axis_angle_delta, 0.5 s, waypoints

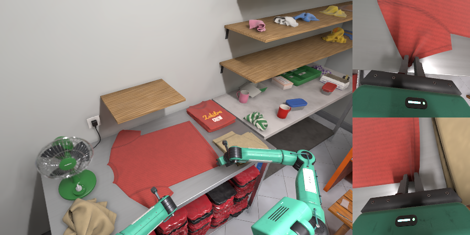R 657 -243 867, 50 0 -87, 0 -100 0, 16. L 558 237 867, 51 0 -86, -1 -100 -1, 16. Base. Camera -47 465 1974, 69 -38 -61, -48 -88 1

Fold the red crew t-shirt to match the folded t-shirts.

right position: 0.0 0.6 -0.3; rotation: 0.52 0.83 0.20 0.3; gripper: 0.5
left position: 0.1 0.0 -0.3; rotation: -0.28 0.94 -0.18 0.8; gripper: 0.6
base: 0.0 0.0 0.0
